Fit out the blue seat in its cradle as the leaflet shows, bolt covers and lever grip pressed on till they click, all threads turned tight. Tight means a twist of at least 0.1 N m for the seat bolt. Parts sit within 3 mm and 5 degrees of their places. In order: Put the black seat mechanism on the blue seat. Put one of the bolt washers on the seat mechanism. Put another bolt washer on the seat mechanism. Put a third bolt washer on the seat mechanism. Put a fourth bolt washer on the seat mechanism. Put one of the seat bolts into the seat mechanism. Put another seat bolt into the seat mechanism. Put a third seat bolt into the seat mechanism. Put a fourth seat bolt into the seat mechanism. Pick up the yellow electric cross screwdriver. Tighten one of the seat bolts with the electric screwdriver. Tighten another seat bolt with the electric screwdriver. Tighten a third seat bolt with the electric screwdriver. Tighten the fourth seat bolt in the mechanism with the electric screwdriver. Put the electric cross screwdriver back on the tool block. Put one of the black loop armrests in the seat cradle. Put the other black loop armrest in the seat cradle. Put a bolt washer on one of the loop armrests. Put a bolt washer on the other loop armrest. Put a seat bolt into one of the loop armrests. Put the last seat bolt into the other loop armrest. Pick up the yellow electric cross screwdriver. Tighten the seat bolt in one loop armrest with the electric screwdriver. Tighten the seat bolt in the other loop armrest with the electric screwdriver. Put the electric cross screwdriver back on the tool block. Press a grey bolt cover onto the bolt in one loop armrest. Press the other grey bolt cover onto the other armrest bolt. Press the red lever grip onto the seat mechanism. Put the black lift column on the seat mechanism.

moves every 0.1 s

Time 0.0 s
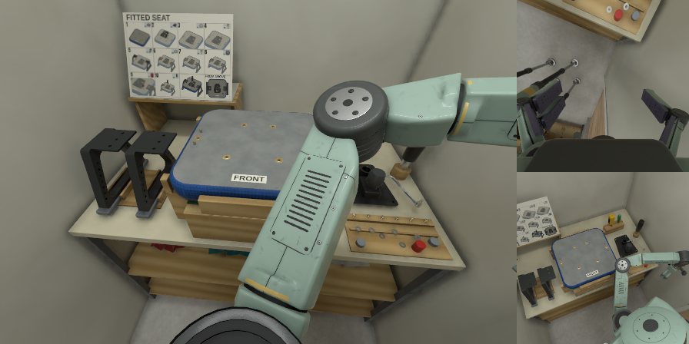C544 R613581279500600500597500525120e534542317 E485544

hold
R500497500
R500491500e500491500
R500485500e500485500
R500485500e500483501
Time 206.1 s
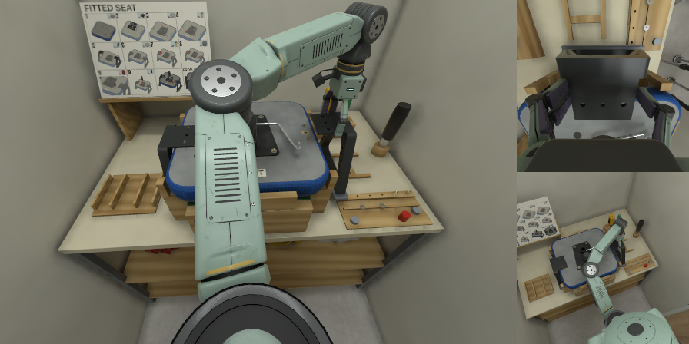C548 R556590383500600500503500400104e486544328 E496547

R496500510501497500500
hold
hold
R500499500500500499500
R499499500
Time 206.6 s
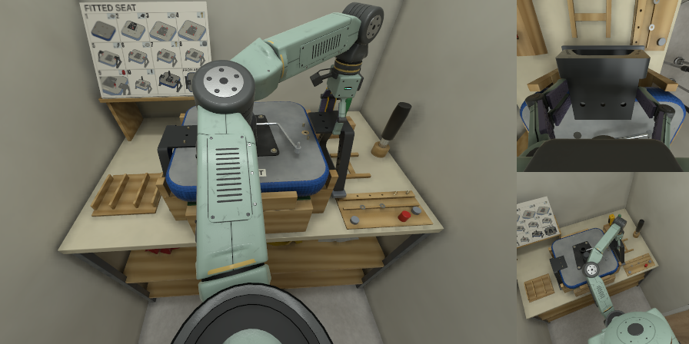C548 R555590385499600500505500400104e486544328 E496547

R494500500e493505501
R488502499e487505500
R480505499e480504498
R475507499499499499500e476503496
R477508500e479503496
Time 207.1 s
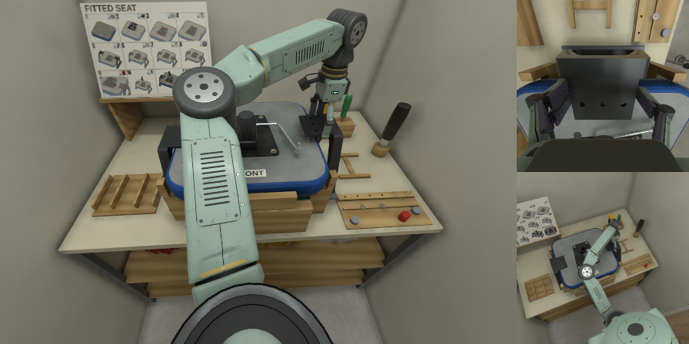C548 R546593385500600500506500400104e479546327 E496547

R483508500
R491509499
R496509500
R500509500
R501507500
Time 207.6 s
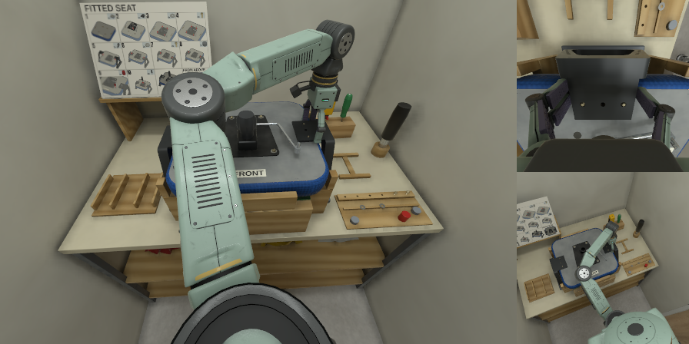C548 R543598385500600500506500400104e474548327 E496547

R501504499
R500501499500500499500
hold
R500500500
R500501500500500499516
hold
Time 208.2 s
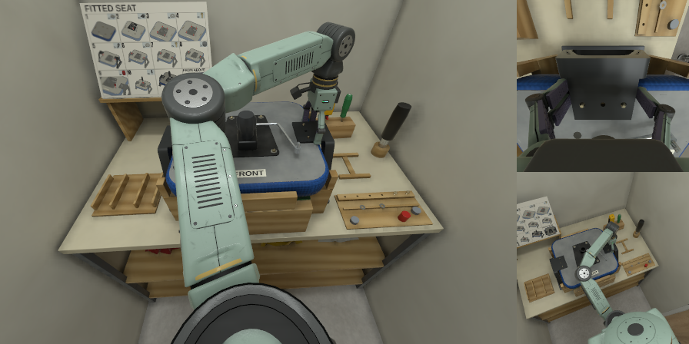C548 R543599385499600500506500400104e474548327 E496547

hold
hold
hold
hold
R500499500
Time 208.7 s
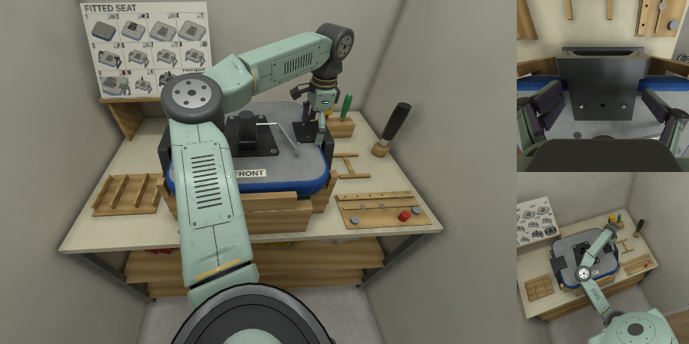C548 R543599385500600500505500400120e474549327 E496547

R500494500
R501487499500501500460
R504481496500507500460
R509478492500514500460
R516482487500523500460
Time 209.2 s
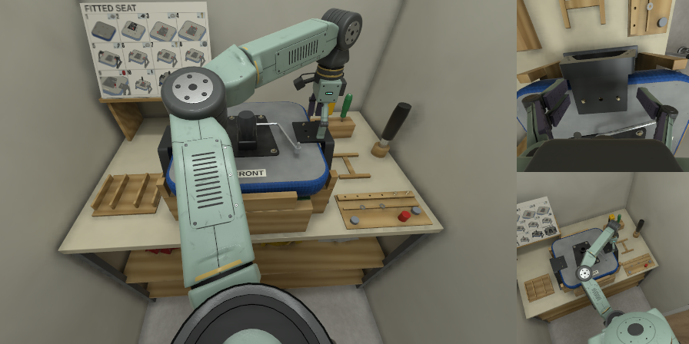C548 R545592383501600500496500400107e475546326 E496547

R522487481500530500460
R525493478500533500460
R526495477500534500460
R526498477500534500460
R526500477500533500460
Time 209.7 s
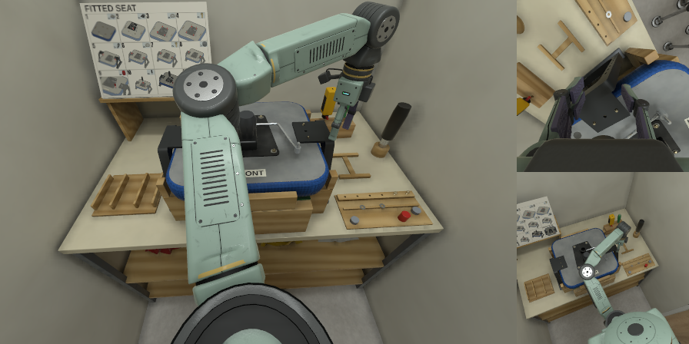C548 R558588371500600500438501422058e480545327 E496547

R526504477500533500461
R526506478500534500500
R525509479500534500500
R524512479500533500500
R523516480500533500500
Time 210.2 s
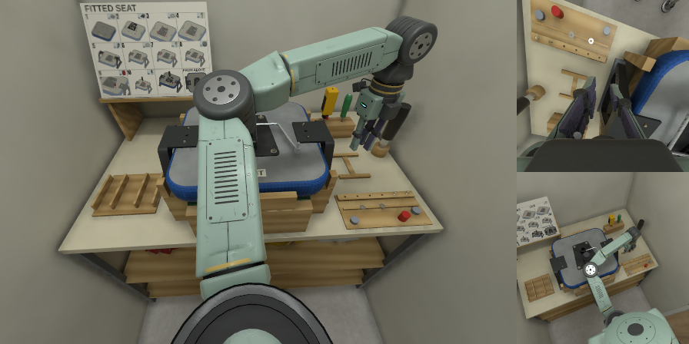C548 R571593360500600500404500471023e487548330 E496547

R522518481500534500500e513517507
R521522482499535500500
R519525483499534500500
R516526485500533499500
R515529487500534499500
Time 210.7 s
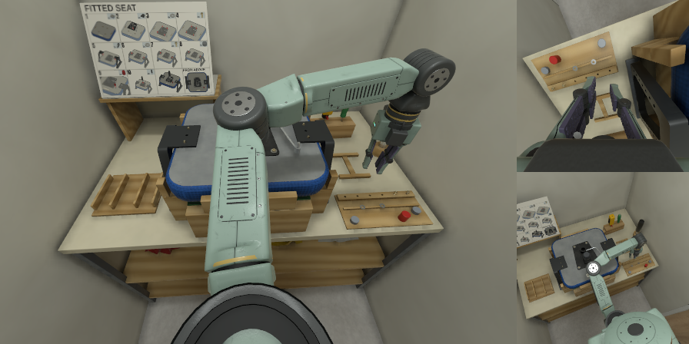C548 R581605351500600500405500531023e493557333 E496547

R513531489500534500500
R511532491500534500500
R509532492500534500500
R507533494500534499500
R505534495500533499500
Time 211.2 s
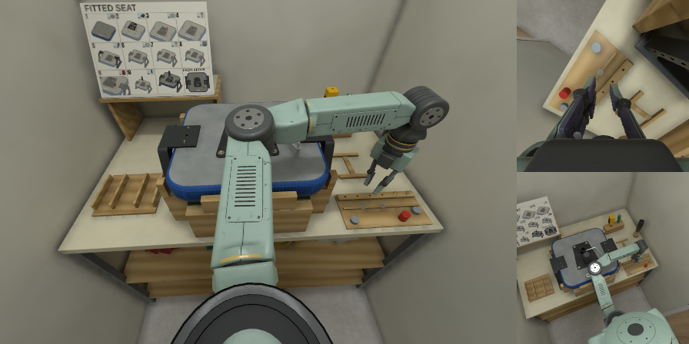C548 R586621347500600500439501580023e496566335 E496547

R504535496500534499500
R503533498501533500500
R502532498501532500500
R501527498500527500500
R501520499500520500500
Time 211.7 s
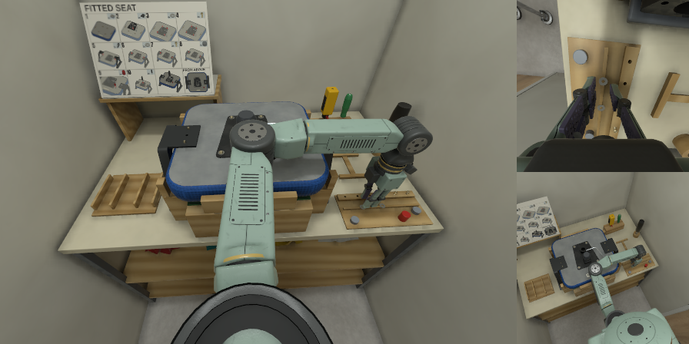C548 R587637346500600500489500599023e497575336 E496547

R501510500500510500500
hold
hold
hold
R499506501
R499512501
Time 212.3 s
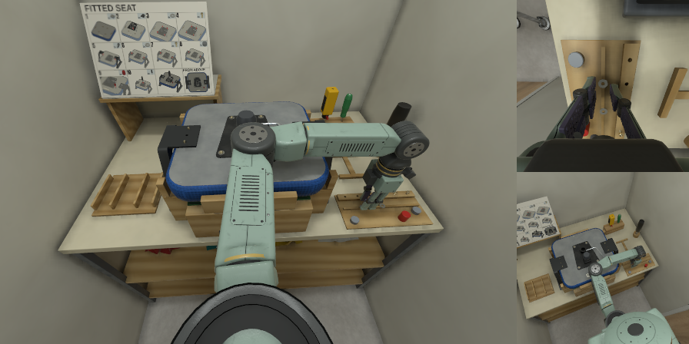C548 R587640346500600500494500600023e497577336 E496547

R499515500500501500500
R500513500
R500508500
hold
hold
R500500500500500500492
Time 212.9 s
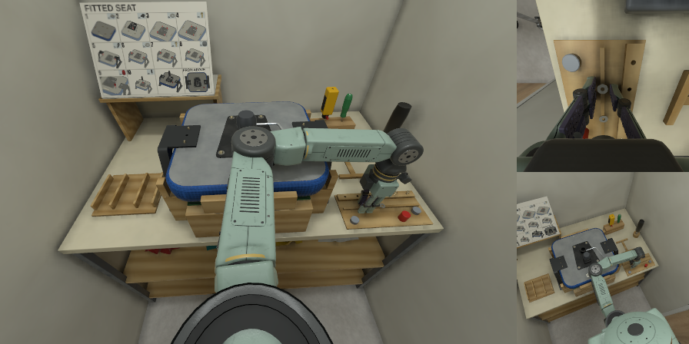C548 R587645346500600500495500600023e497580336 E496547

hold
hold
hold
R500500500500500500497
hold
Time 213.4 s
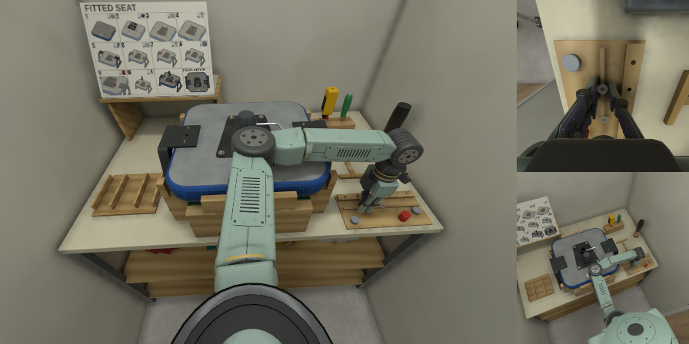C548 R587645346500600500495500600017e497580336 E496547

hold
R500493500
R499485500500499500500
R497472500500496500500
R494463501500492500500e492484499
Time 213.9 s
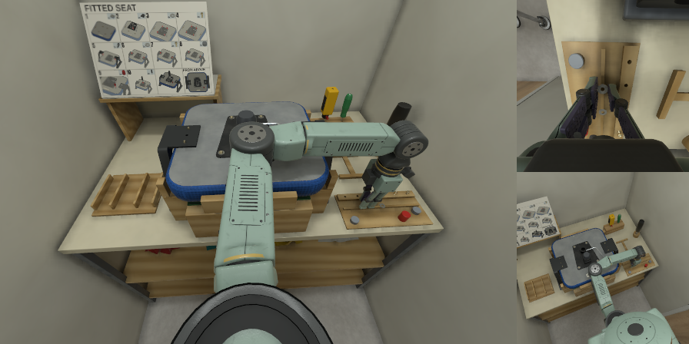C548 R586637346500600500492500600016e497577336 E496547

R488453503500489500500e489481499
R480449505500487500500e482476497
R474448506500486500500e479473496
R470452506500486500500
R467452508500486500500
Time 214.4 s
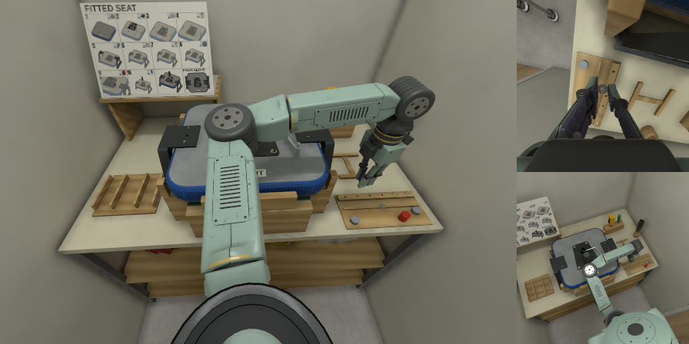C548 R576614348501600501471500596016e487565334 E496547

R463454508499486500500
R462458508499486501500e469466485
R460459509499486501500e471464483
R458460509500486501500
R457463510500486500500
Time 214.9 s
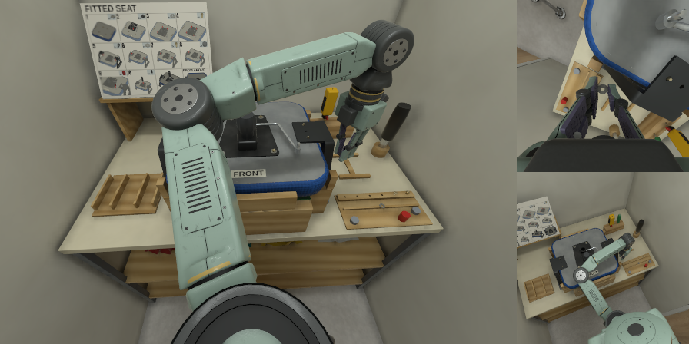C548 R554590353501600500446500584016e471550327 E496547

R455465510500486500500
R454466510499486500500
R453469511499487501500
R451471512499486501500
R449474512500486501500
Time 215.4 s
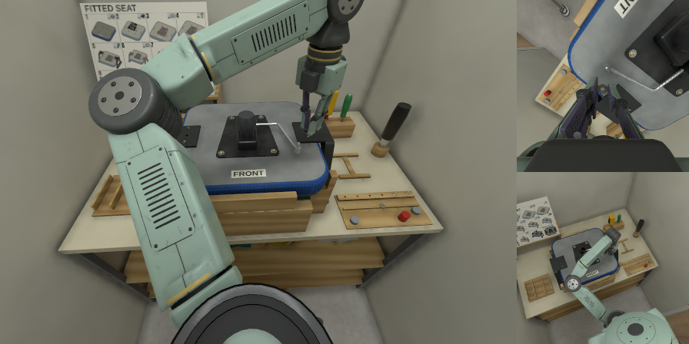C548 R532575358501600500429501570016e457543317 E496547

R448476511500486500500
R447479511500486500500
R445481512500486501500
R444485512500486501500
R444490513500486501500
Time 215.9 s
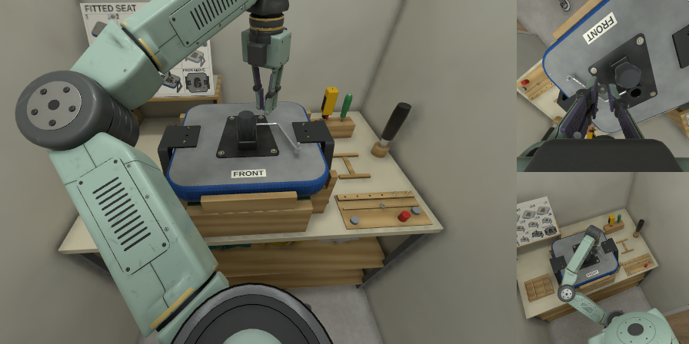C548 R502564365501600500412501548016e444539306 E496547

R444495513500487501500
R443499513500487501500
R443505512500486500500
R445511512500486500500
R446518512500486501500
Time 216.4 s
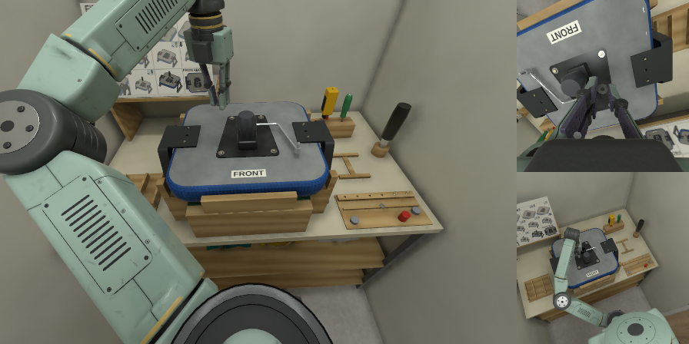C548 R476565370501600500404501528016e436541298 E496547

R448524512500486501500
R452530511500486500500
R455535510500486500500e487510488
R461537509500487501500e489509490
R468535507500489501500e490511492
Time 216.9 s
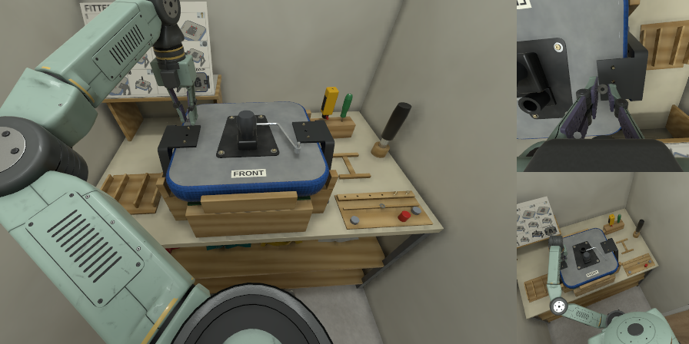C548 R450582376501600499400501501016e429547293 E496547

R479528505501492501500
R487519503501494500500
R495509501
R498502500
hold
hold
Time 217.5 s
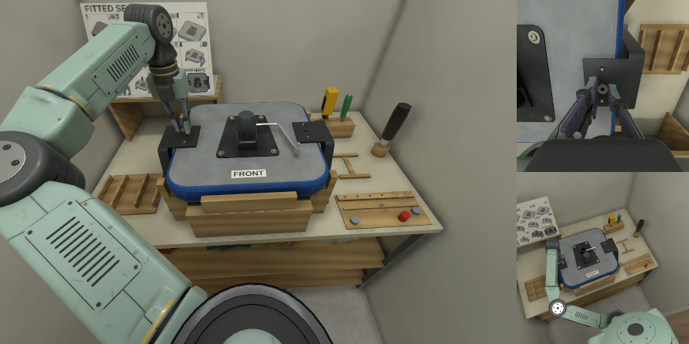C548 R445589377501600500400501494016e426551292 E496547

R500503501500500501500
R500507502
R501511504
R501513504
R500511503
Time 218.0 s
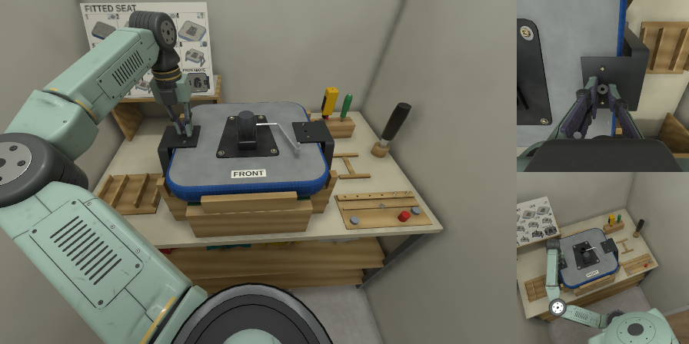C548 R445593379500600500400500494016e426553293 E496547

R500508501
R500504500
R500502500500500500508
hold
hold
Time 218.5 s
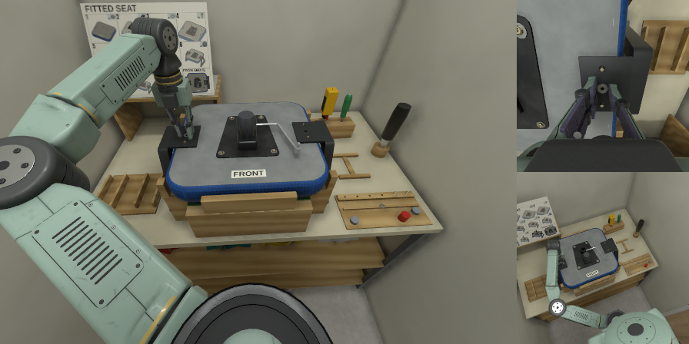C548 R445595379500600500400500494019e426554293 E496547

hold
hold
hold
R501495500
R503487499500501500500
R511476496500504501500
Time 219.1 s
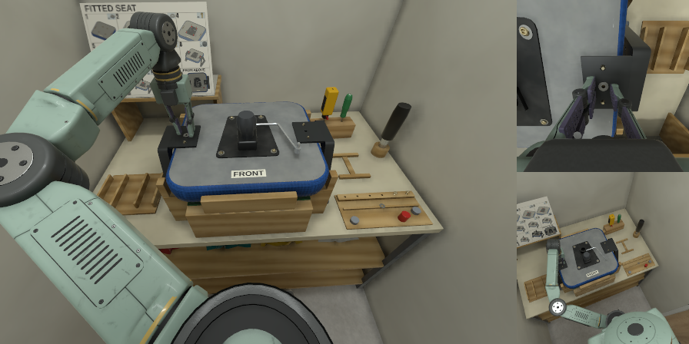C548 R446592379500600500400500495024e426552293 E496547

R521468491500508500500
R531463488500511500500
R537461486500513500500
R542462485500514500500
R544465484499513500500
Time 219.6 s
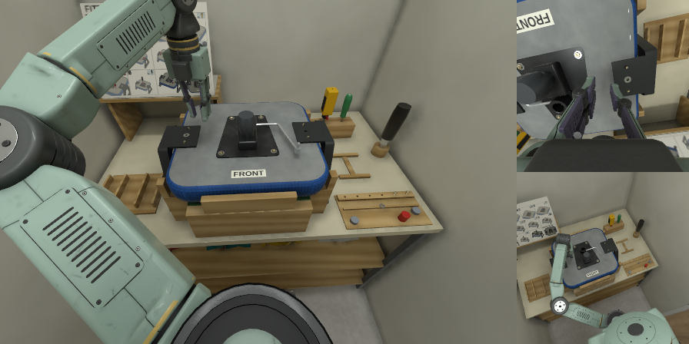C548 R463573372500600501401499516025e430543293 E496547

R546471484499513500500
R549476484499513500500
R551482484500513499500
R553487484500513499500
R555494484500513500500
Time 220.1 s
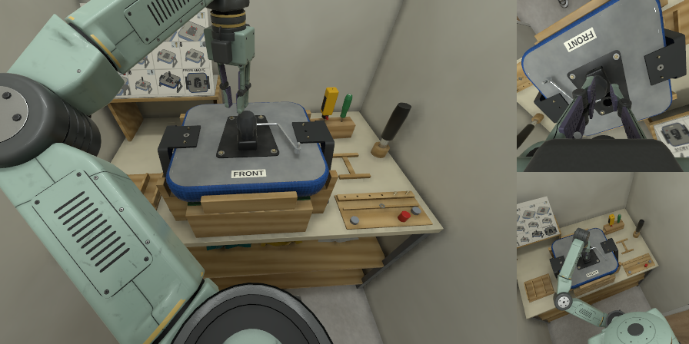C548 R489563364500600501408499539025e437536297 E496547

R555501485499512500500
R557507486499513499500
R554512488499513499500
R555517488500513499500
R553520489500513500500
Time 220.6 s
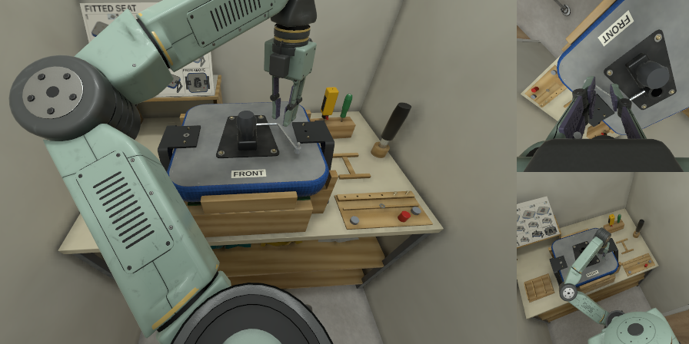C548 R517568356499600500419499558025e447535306 E496547

R551523490500513499500
R550526491500513499500
R548529491500512499500
R547530492500513500500
R547533493500513500500
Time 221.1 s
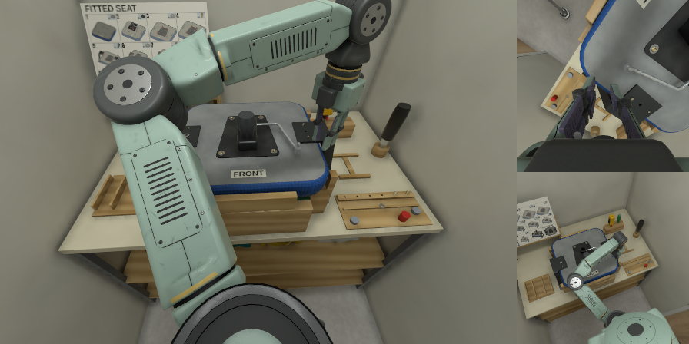C548 R543582352499600500435499576025e460539317 E496547

R546534494500513499500
R545535494500513499500
R544536495500513499500e532520520
R543537495500513499500e533522519
R543538496500512499500
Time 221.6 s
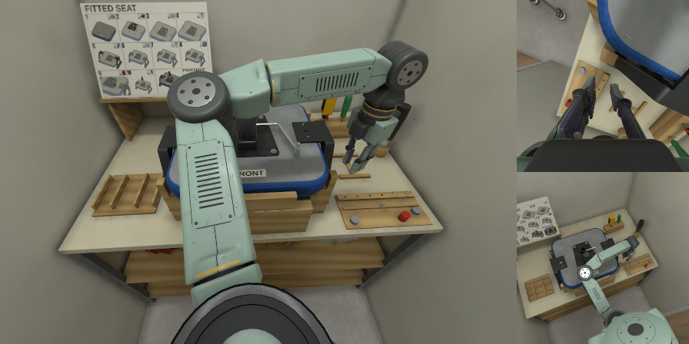C548 R566601349499600499454500589025e477548328 E496547

R541538497501512499500
R541539497501513499500
R541540498500513500500
R541541498500513500500
R541542498500513499500
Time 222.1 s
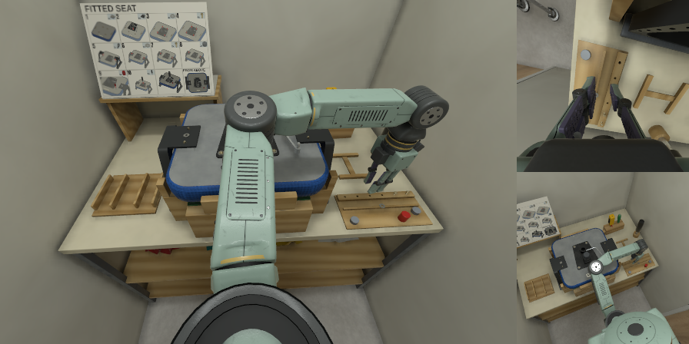C548 R587622347499600499475500597025e496559334 E496547

R540542499501513499500
R536539500501512499500
R531534500500511499500
R523525501500508499500
R516516501500505499500
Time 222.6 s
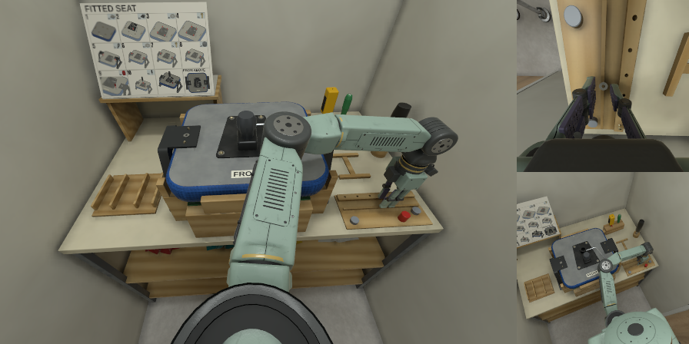C548 R603639347499600499494501600025e514570334 E496547

R507507501501502499500
R502502500
hold
R500500501500500500500
hold
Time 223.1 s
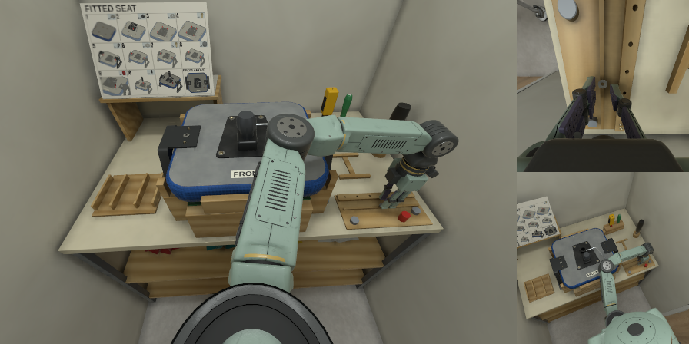C548 R604640347500600500495500600025e515571334 E496547

hold
R499505499
R499511499
R499514500
R500512500
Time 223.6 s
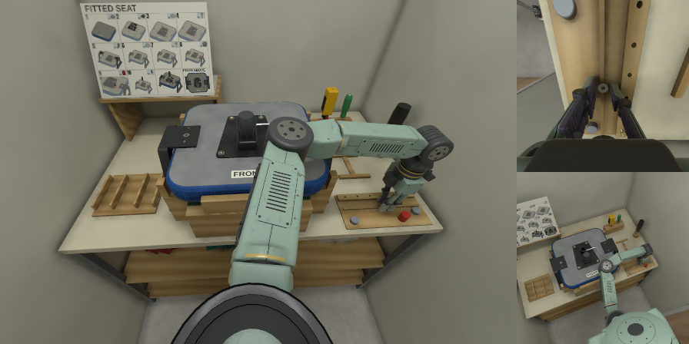C548 R604644347500600500495500600025e515573334 E496547

R500507500
R500503500
hold
R500500500500500500491
hold
hold
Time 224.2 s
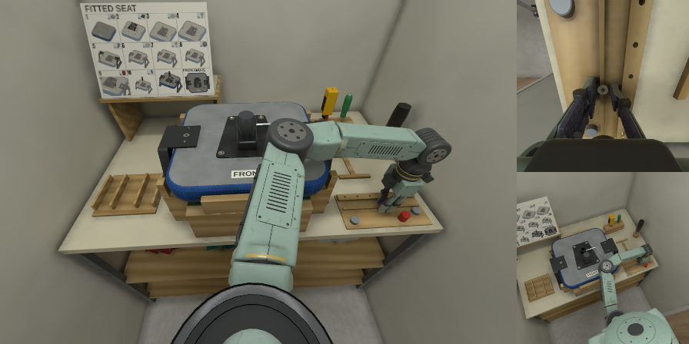C548 R604645347500600500495500600021e515574334 E496547

hold
R500500500500500500497
hold
hold
R500494500
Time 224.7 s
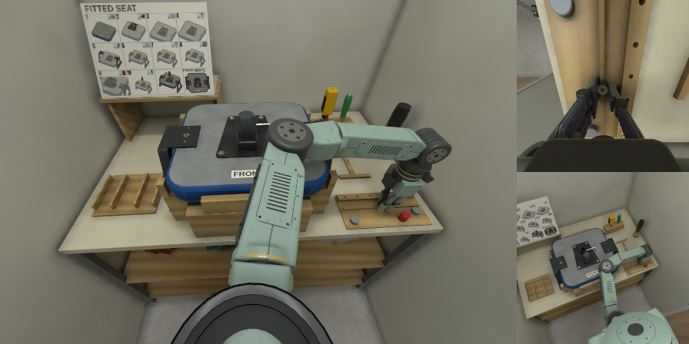C548 R604645347500600500495500600016e515574334 E496547

R499486500
R495474503500501500500
R489464506500502500500
R483456510500503500500
R478451513500504500500
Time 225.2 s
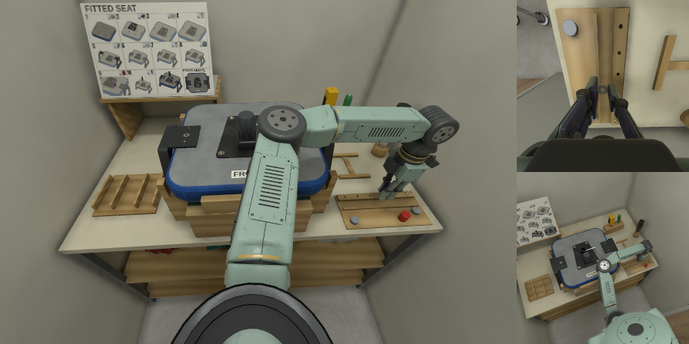C548 R599629350500600500498500600016e511566334 E496547

R474450514500504500500
R472452515500504500500
R469453517500504501500
R467454518499504501500
R465457519499504500500
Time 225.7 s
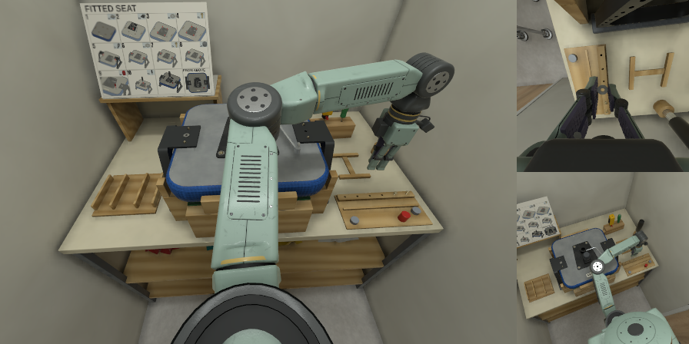C548 R583604358500600500505500600016e499554333 E496547

R463460520500504500500
R460464522500504500500
R459469523500504501500
R456475524500504501500
R453480525500504501500
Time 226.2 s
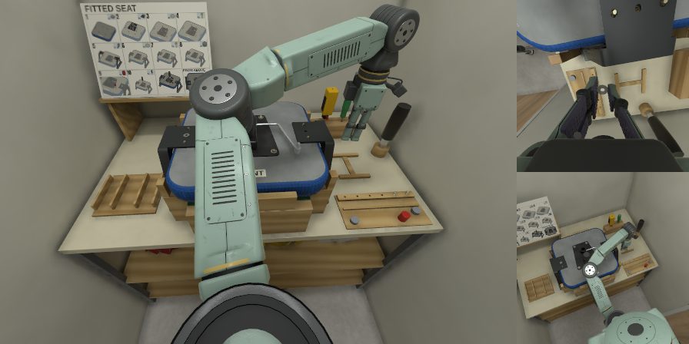C548 R562588370500600500513500599016e485548329 E496547

R450487527500504500500
R450494528500504500500
R454503525500504501500
R459508522500504501500
R469509516
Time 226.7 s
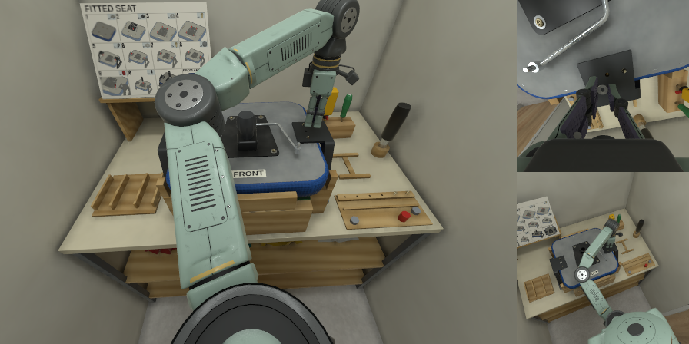C548 R539587382500600500520500598016e473549327 E496547

R481507511
R492504505500501500500
hold
hold
hold
R502503500
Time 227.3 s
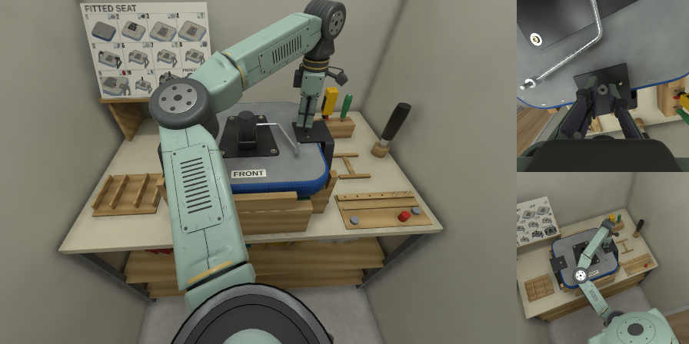C548 R535589384500600500521500598016e470550326 E496547

R503507500
R505512500501500500500
R505514500
R503512500
R502509500
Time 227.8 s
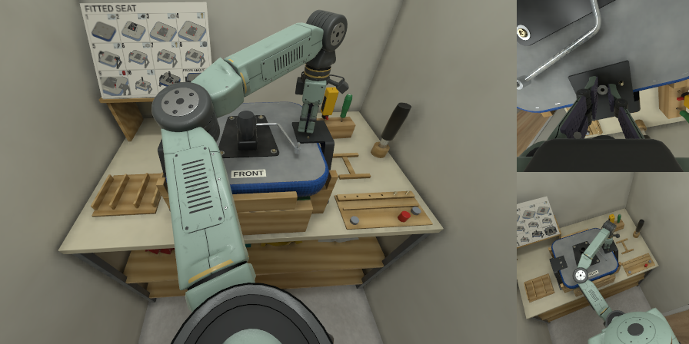C548 R537594384500600501521499598016e470552327 E496547

hold
R500502500500500500508
hold
hold
hold
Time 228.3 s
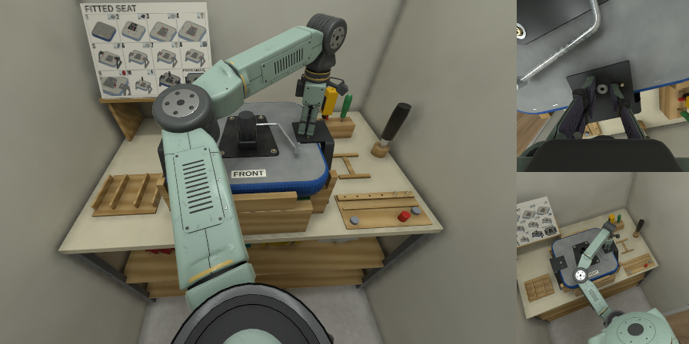C548 R537595385500600501521499598024e470553327 E496547

hold
hold
R500494500500500500496
R502488499
R515482495500502500500
R531482490500504500500
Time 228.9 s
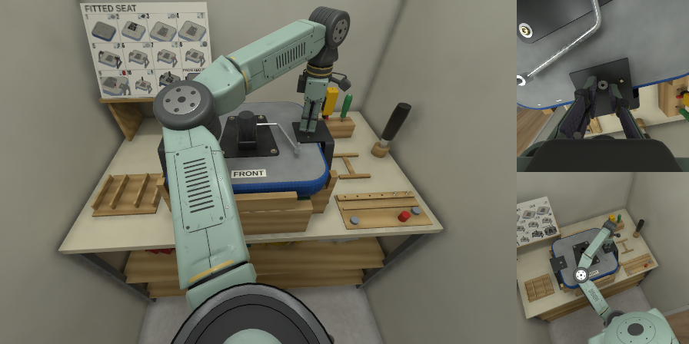C548 R538592384500600501521499598020e472551327 E496547

R545487486500506500500
R552495484500507500500
R554505484500507500500
R555513484500507500500
R553520484500507500500
